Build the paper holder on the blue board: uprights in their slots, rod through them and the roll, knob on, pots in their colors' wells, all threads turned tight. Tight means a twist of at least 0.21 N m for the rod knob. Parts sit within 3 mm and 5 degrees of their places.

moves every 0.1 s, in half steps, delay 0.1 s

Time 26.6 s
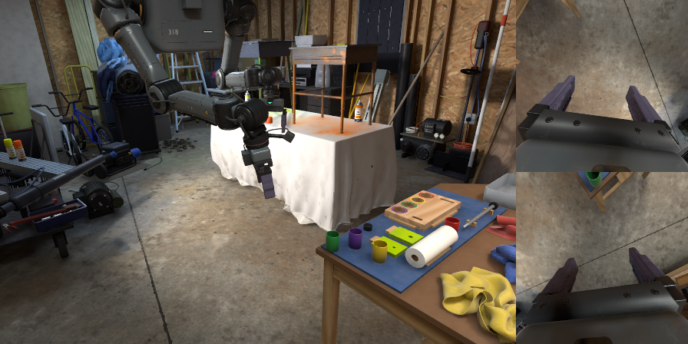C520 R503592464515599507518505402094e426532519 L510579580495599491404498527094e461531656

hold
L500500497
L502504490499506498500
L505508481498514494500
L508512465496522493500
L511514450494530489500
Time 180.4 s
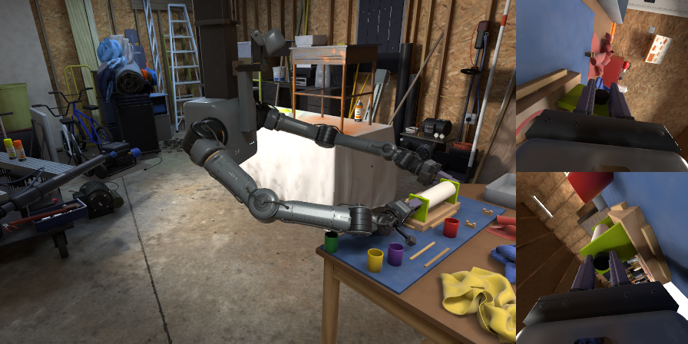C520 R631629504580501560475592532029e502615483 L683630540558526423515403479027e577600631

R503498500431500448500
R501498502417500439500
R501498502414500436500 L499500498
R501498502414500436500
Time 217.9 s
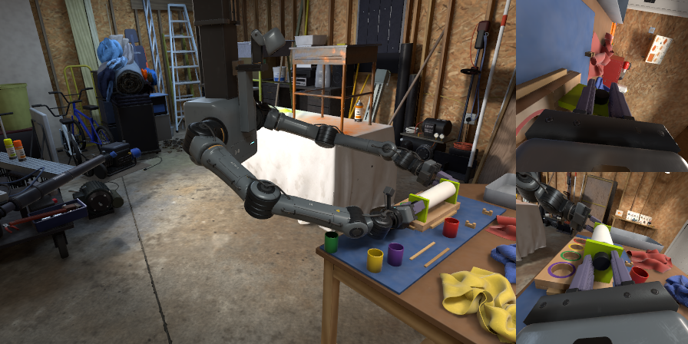C520 R631629505580500560554458427029e500605474 L683630540558526423515403479027e577600631

R500500500509500505500
R500500500537500526500
R500500500569500550500
R500500500582500559500
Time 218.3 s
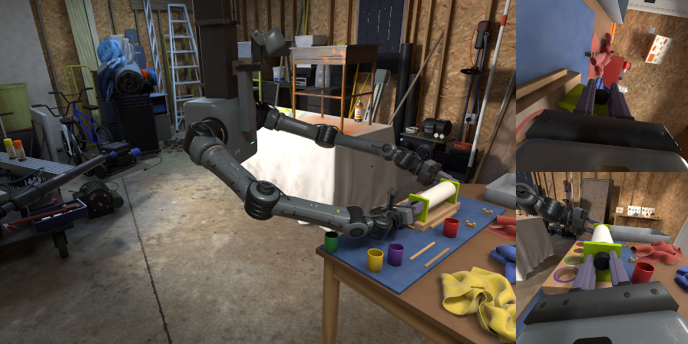C520 R632629505580500560560491420029e500606474 L683630540558526423516403479027e577600631

R500500500585500563500
R500500500585500563500
R500500500583502561500
R500500500583502561500
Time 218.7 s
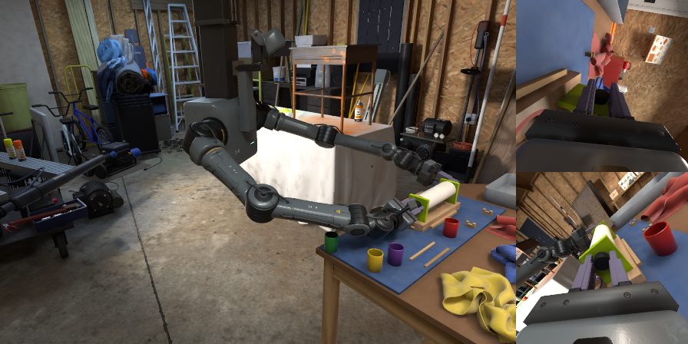C520 R632629505580500560545566440029e500610477 L683630540558526423515403479027e577600631

R500500500585502563500e506522521
R500498500585502563500
R500498500583502561500
R502498499583500561500
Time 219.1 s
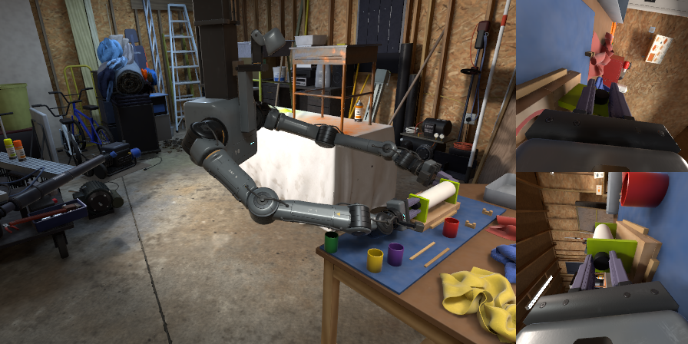C520 R631629505580500560502600497029e501614481 L683630540558526423516403479027e577600631

R502498499578500558500
R500498500548500536500
hold
R500500500501500502500
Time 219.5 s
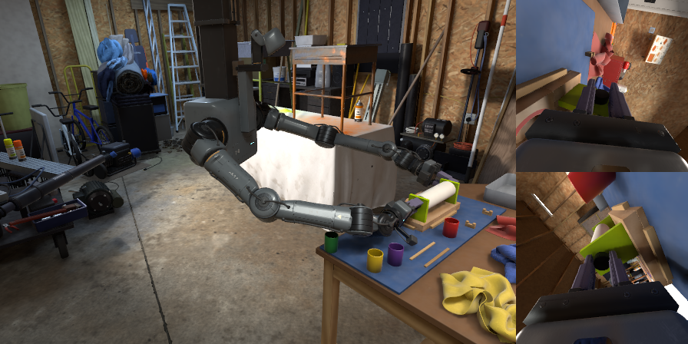C520 R632629505580500560475591533029e503615484 L683630540558526423516403479027e577600631

hold
R500498500500500500511
hold
R500498500493500495500
R502500499462500472500
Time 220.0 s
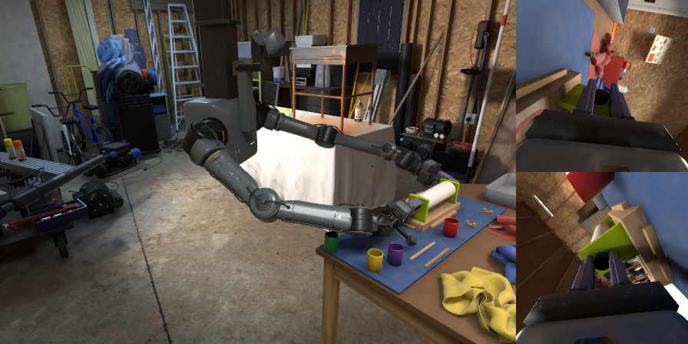C520 R632629505580500560475591533039e503615484 L683630540558526423515403479027e577600631

R502502499430500449500
R499500498418500441500
R497500500417500439500
R499502498415500437500
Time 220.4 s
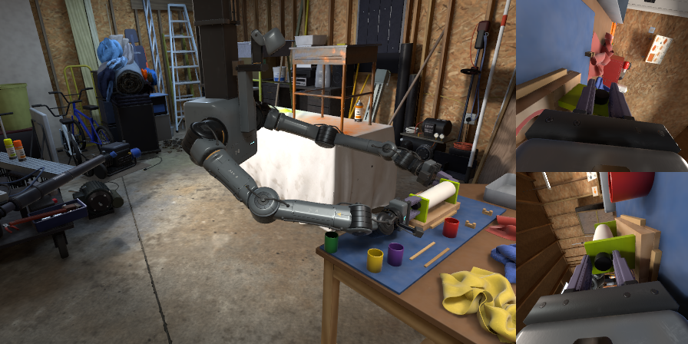C520 R632629505580500560513598483040e500613480 L683630540558526423515403479027e577600631

R500500500415500437500
R500500500417500439500
R500502500415500437500
R502500499415500437500
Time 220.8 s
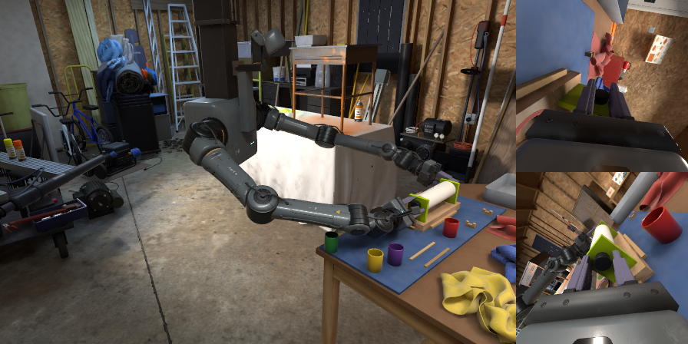C520 R632629505580500560551551431040e499609476 L683630540558526423515403479027e577600631

R500500500415500437500
R500500500415500437500
R500500500423500444500
R500500500454500466500
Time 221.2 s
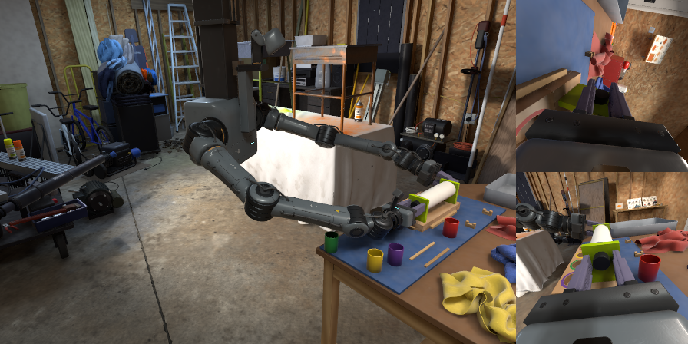C520 R632629505580500560558473423040e500605474 L683630540558526423515403479027e577600631

R500500500484500487500
hold
hold
R500500500501500502461
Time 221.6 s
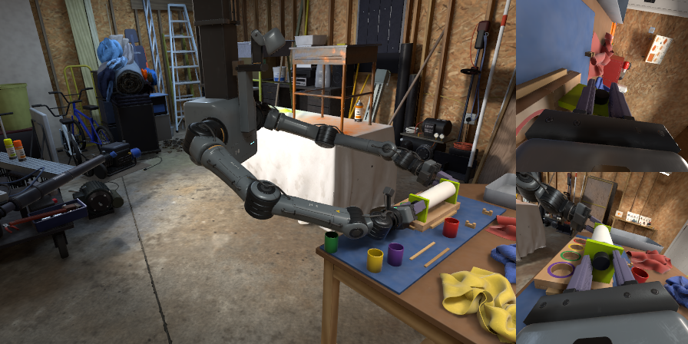C520 R632629505580500560554457427040e500605474 L683630540558526423515403479027e577600631

hold
R500500500501500502500
R500500500508500506500
R502500499538500528500
R502500499569500550500
R500500500582500559500
